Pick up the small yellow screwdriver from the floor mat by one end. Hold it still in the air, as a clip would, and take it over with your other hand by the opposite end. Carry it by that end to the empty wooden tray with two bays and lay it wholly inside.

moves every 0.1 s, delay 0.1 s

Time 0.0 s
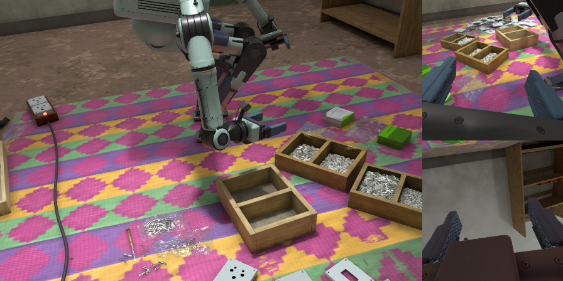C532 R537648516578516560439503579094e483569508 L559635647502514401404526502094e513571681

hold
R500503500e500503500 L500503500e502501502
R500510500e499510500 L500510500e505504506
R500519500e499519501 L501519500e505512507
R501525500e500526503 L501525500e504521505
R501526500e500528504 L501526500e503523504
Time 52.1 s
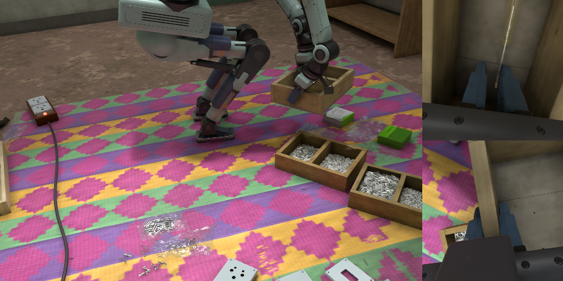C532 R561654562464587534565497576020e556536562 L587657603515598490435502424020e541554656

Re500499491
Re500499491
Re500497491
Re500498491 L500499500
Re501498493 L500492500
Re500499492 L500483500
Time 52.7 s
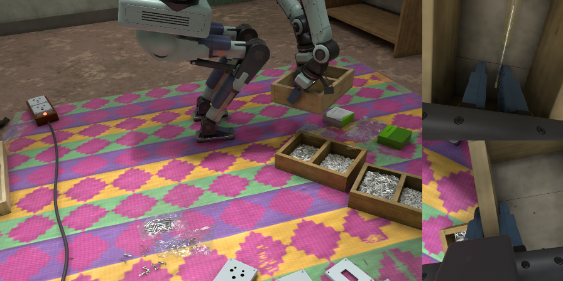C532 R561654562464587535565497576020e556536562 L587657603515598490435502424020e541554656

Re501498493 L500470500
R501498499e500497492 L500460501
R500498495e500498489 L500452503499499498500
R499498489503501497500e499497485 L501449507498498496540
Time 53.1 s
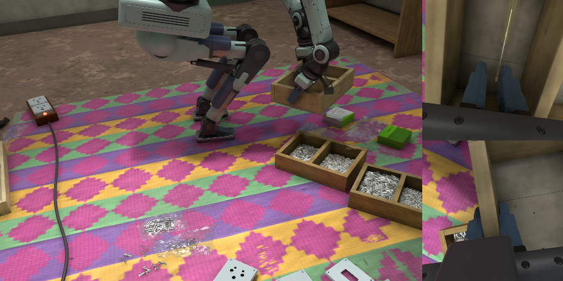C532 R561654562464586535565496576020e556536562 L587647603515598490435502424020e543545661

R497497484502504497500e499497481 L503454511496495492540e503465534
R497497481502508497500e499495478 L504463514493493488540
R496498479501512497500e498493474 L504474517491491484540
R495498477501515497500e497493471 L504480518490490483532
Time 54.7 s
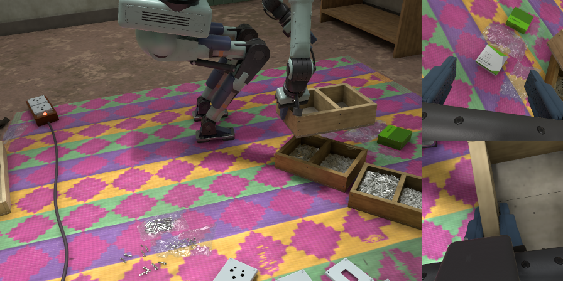C532 R550655534496589545599499511020e548532531 L591625622564571472460500408094e528547699

R489501480499521496500e484496470
R488501479499521496500e482498469
R488502480499522496500e482499471
R487502480499522496500e480501470
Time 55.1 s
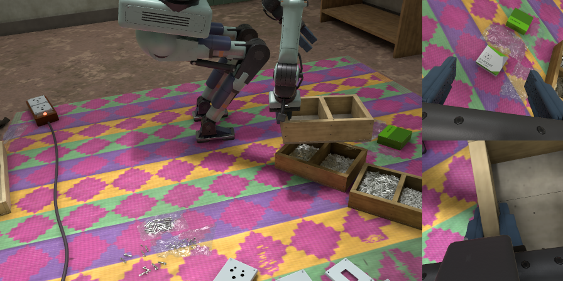C532 R546657528507590543599499486020e544532523 L591625622565571472460500408094e527547699

R487503481500521496500e479501471
R486503481500521497500e479502473
R486504481499521496500e479504475
R485505482499522496500e479505477
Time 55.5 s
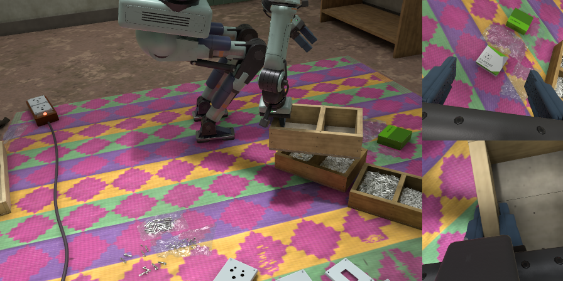C532 R541658522518590541593499462020e538533515 L591625622565571472460500408094e527547699

R485506481499522496500e478506477
R484507482499522496500e478509479
R484508482499521496500e477509479
R483509482499521496500e477510481
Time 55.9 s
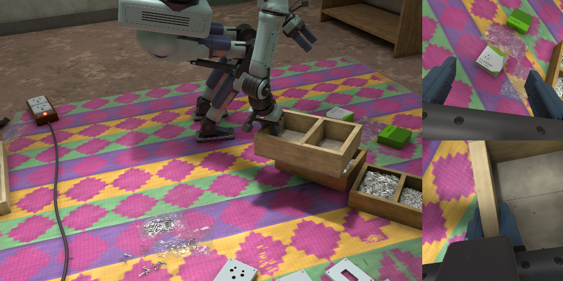C532 R536661517528589535580498440020e531537509 L591625622565571472460500408094e527547699

R483511483499521496500e476512482
R483512483499522496500e476514484
R483514484499522496500e476516486
R482517484499522496500e474519487
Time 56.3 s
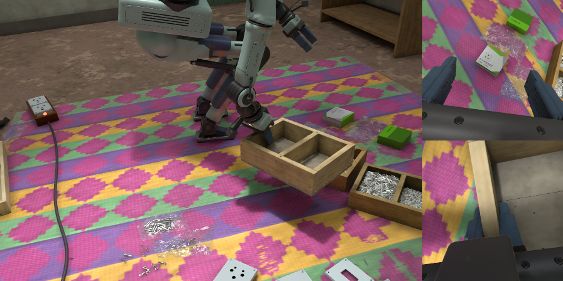C532 R531665512538588529563499422020e524542504 L591625622565571472460500408094e527547699

R482521485499521496500e474523490
R483525487499521496500e474526493
R483533488498517497500e474534498
R485540490498512497500e474541504
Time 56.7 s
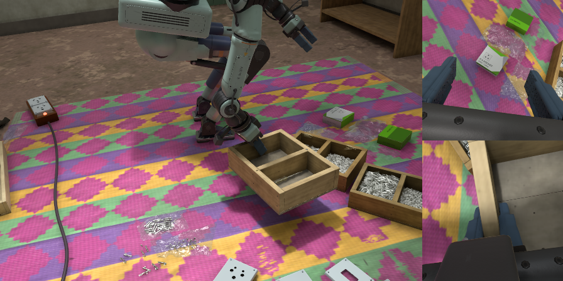C532 R525673508545587521542500409020e515551501 L591625622565571472460500408094e527547699

R489545492e476543510
R494545495e479544515
R498540497496501498500e483538517
R499534498e485533517
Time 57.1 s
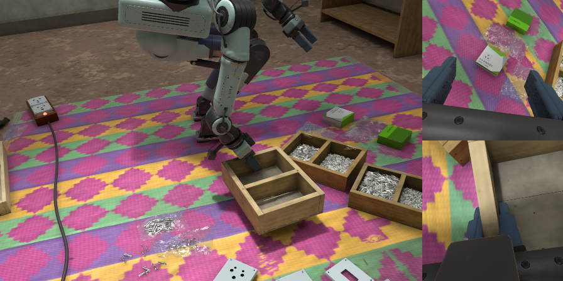C532 R521688506547586519535502406020e508566506 L591625622565571472460500408094e527547699

R500526498e488525514
R501521498497501501526e490518510
R501513497
hold
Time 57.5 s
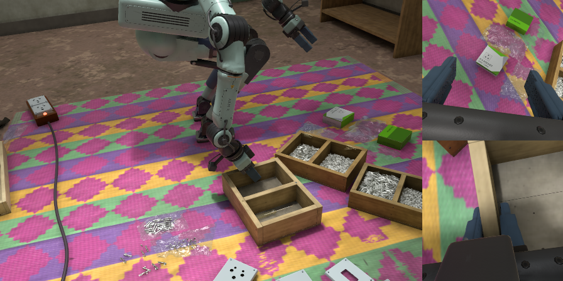C532 R522696506547586518535501406046e505573510 L591625622565571472460500408094e527547699

hold
hold
R500500500
hold
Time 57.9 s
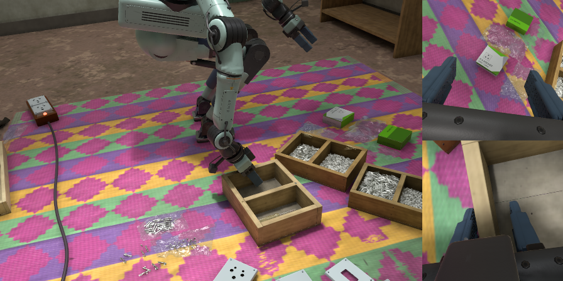C532 R521698505547587517534500406046e504574510 L591625622565571472460500408094e527547699

hold
R500499500
R500494500
R500487500
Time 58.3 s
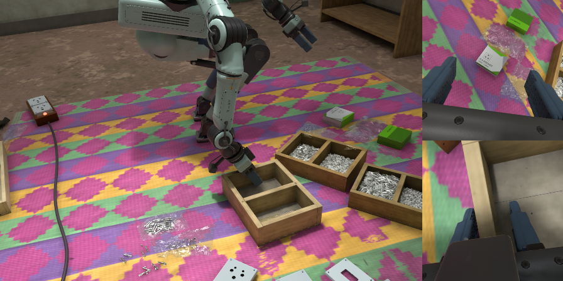C532 R521698505547587517534500406046e504573510 L591625622565571472460500408094e527547699

R500476500
R500467500500500500540
R499457499500500500540
R498450499500500500540
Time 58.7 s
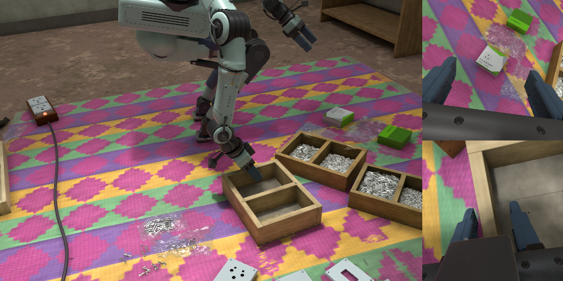C532 R521691505547587516534500406048e507567506 L591625622565571472460500408094e527547699

R496445499501500500515
R495445499
R494451498
R495458498
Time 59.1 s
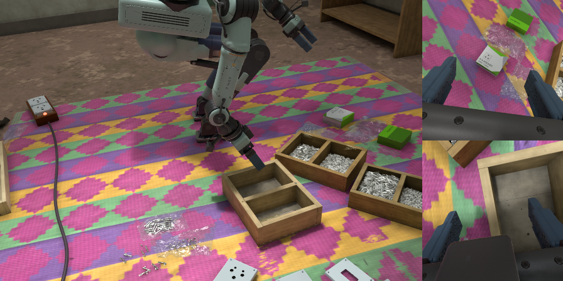C532 R520673505547587517534500406094e513547499 L591625622565571472460500408094e527547699

R495468499
R497476499
R498486499
hold
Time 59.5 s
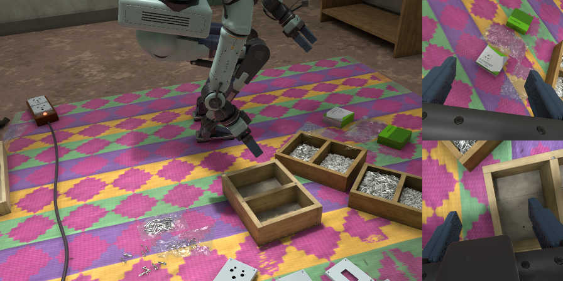C532 R519662505547587517534500406094e514539497 L591625622565571472460500408094e527547699

hold
hold
hold
hold
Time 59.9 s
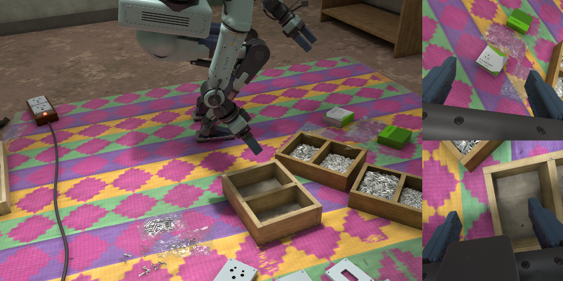C532 R519661504547587517534500406094e514539497 L591625622565571472460500408094e527547699

hold
hold
hold
hold
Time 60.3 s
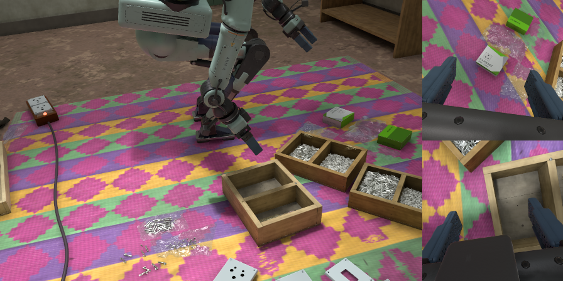C532 R519661504547587517534500406094e514539497 L591625622565571472460500408094e527547699

hold
hold
hold
hold
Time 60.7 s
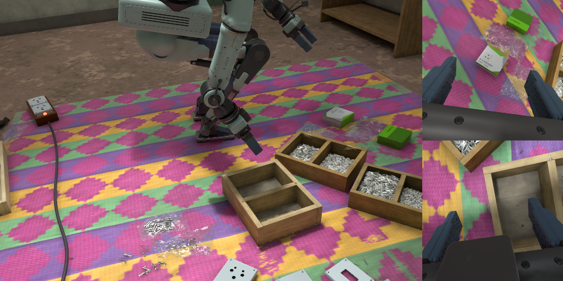C532 R519661504547587517534500406094e514539497 L591625622565571472460500408094e527547699

done
